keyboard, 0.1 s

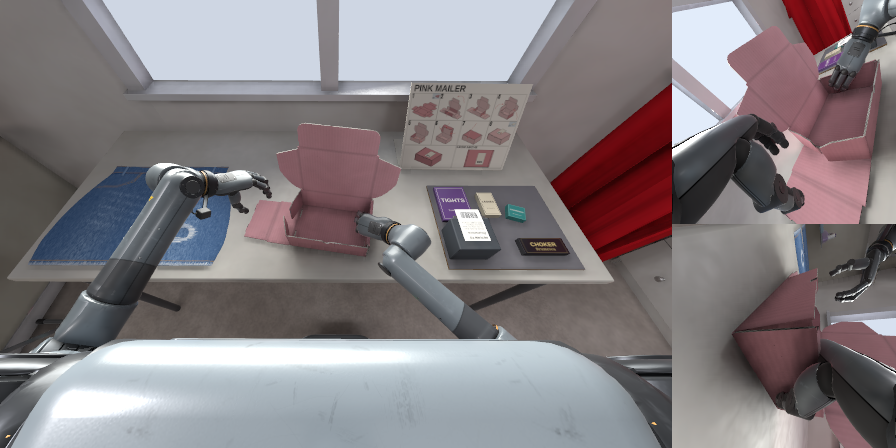R 111 640 394, 15 74 65, -96 -4 27, 5, tips 13 37 123, 25 58 123, 6 60 124, -14 62 121. L -238 530 409, 14 98 11, -73 18 -66, 62, tips 17 -8 123, 27 -86 125, 6 -86 125, -16 -86 121. Base. Camera 669, 0 85 53, 100 0 0

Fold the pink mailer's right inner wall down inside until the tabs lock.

R> f1 x5 index 0 1 1
